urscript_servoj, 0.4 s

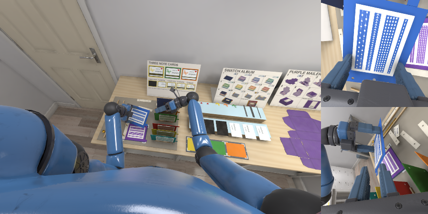R joints -16 21 80 65 -97 150, 481 108 211, -28 86 -44, 70 -13 -70, 22. L joints 20 -6 121 17 -94 -116, 453 283 144, 40 -16 -90, -89 15 -43, 87. Torso joints 748. Base. Head 11 57. Camera 99 13 860, 53 11 -84, 20 -98 0
servoj([-0.2796, 0.3595, 1.4032, 1.1317, -1.6851, 2.6259]) # right
rq_move(195) # right
servoj([0.3509, -0.1130, 2.1126, 0.2959, -1.6490, -2.0299]) # left
rq_move(20) # left
set_torso([0.748])
set_base([0.000, 0.000, 0.0000])
set_head([0.1994, 0.9992])

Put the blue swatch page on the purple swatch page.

servoj([-0.1817, 0.1561, 1.7013, 1.0737, -1.7655, 2.3748]) # right
servoj([0.2863, -0.1181, 2.0555, 0.1173, -1.7951, -1.8581]) # left
rq_move(65) # left
set_base([0.000, 0.000, -0.0002])
set_head([0.1981, 0.9994])
